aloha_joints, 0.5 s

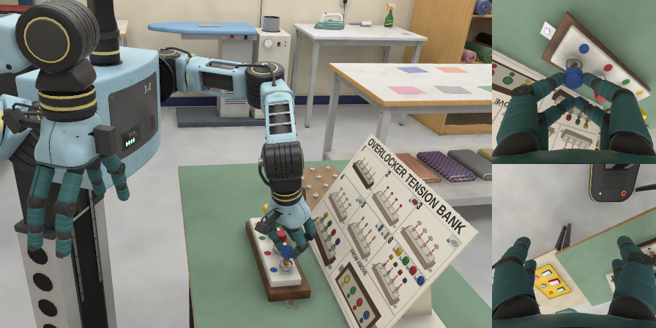R joints 47 128 -19 124 -49 102 106, 260 -398 348, 0 0 -100, 0 100 0, 112, tips 19 -66 131, 19 66 131, -19 66 131, -19 -66 131. L joints 93 -1 -102 74 -94 90 -131, 480 -27 102, 12 23 -97, -89 45 0, 19, tips 19 17 131, 19 -18 131, -19 -5 127, -19 7 127. Torso joints 732. Base. Camera 578 -807 660, -23 87 -44, 96 28 5
[1.621, -0.014, -1.776, 1.300, -1.647, 1.577, -2.295, 0.17, 0.019, 0.017, 0.131, 0.019, -0.018, 0.131, -0.019, -0.005, 0.127, -0.019, 0.007, 0.127, 0.824, 2.239, -0.328, 2.161, -0.857, 1.773, 1.850, 1.00, 0.019, -0.066, 0.131, 0.019, 0.066, 0.131, -0.019, 0.066, 0.131, -0.019, -0.066, 0.131, 0.732, 0.000, 0.000, 0.000]

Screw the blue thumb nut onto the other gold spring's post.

[1.648, 0.088, -1.793, 1.474, -1.738, 1.406, -2.937, 0.21, 0.019, 0.020, 0.131, 0.019, -0.021, 0.131, -0.019, -0.008, 0.127, -0.019, 0.010, 0.127, 0.824, 2.239, -0.328, 2.160, -0.858, 1.773, 1.850, 1.00, 0.019, -0.066, 0.131, 0.019, 0.066, 0.131, -0.019, 0.066, 0.131, -0.019, -0.066, 0.131, 0.732, 0.000, 0.000, 0.000]
